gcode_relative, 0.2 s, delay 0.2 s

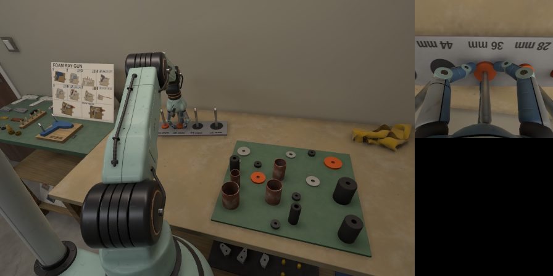R 622 205 28, 1 0 -100, 30 95 0, 39, tips 0 -25 147, 24 14 147, -26 15 147. Base. Camera -204 -253 664, 73 29 -62, 30 -95 -9

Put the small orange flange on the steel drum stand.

G91 G1 X0.0 Y-0.1 Z10.4 A0.0 B0.0 C0.0 S64.3
M100 (thumb) 0.0 -16.2 0.1
M100 (index) 12.0 6.8 0.1
M100 (middle) -12.0 6.9 0.1
